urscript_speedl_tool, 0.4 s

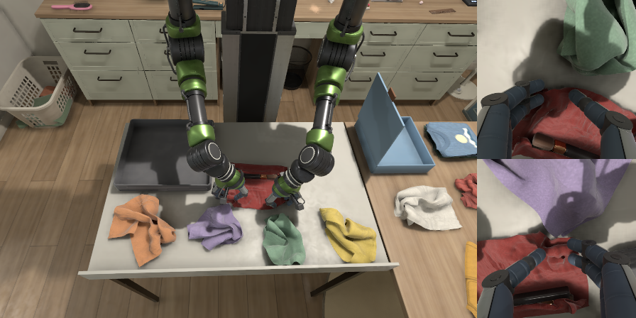R -3 837 405, 0 100 0, -99 0 15, 29, tips 0 -24 146, 12 23 147, -12 23 147. L 172 843 388, 2 100 0, -94 2 -34, 33, tips 0 26 146, 12 -25 147, -12 -25 147. Base. Camera 868, 3 83 55, 100 -3 0

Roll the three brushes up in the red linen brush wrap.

speedl(in_tool([-0.005, 0.001, 0.042, -0.02, 0.02, 0.00]), a=5) # right
rq_move(196) # right
set_thumb([0.000, 0.000, 0.000]) # right
set_index([0.000, 0.000, 0.000]) # right
set_middle([0.000, 0.000, 0.000]) # right
speedl(in_tool([-0.007, -0.003, 0.031, 0.01, 0.02, -0.02]), a=5) # left
rq_move(187) # left
set_thumb([0.000, 0.000, 0.000]) # left
set_index([0.000, 0.000, 0.000]) # left
set_middle([0.000, 0.000, 0.000]) # left
set_base([0.000, 0.000, 0.000])
